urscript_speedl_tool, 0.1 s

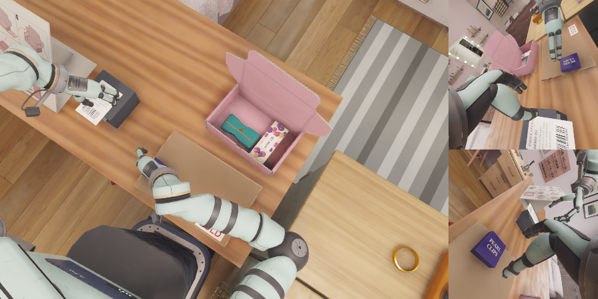R -157 875 183, 9 95 29, -78 -11 62, 78, tips 12 -6 105, 17 85 106, 3 85 106. L -287 804 327, 8 100 1, -100 8 -5, 46, tips 13 -10 104, 18 -69 105, 3 -69 105. Base. Camera 976, 2 97 25, 100 -2 0

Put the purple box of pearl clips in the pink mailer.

speedl(in_tool([0.057, 0.011, 0.066, 0.01, -0.03, -0.24]), a=5) # right
rq_move(7) # right
set_thumb([0.000, 0.000, 0.000]) # right
set_index([0.000, 0.000, 0.000]) # right
set_middle([0.000, 0.000, 0.000]) # right
speedl(in_tool([0.000, 0.000, 0.000, 0.00, 0.00, 0.00]), a=5) # left
rq_move(109) # left
set_thumb([0.000, 0.000, 0.000]) # left
set_index([0.000, 0.000, 0.000]) # left
set_middle([0.000, 0.000, 0.000]) # left
set_base([0.000, 0.000, 0.00])
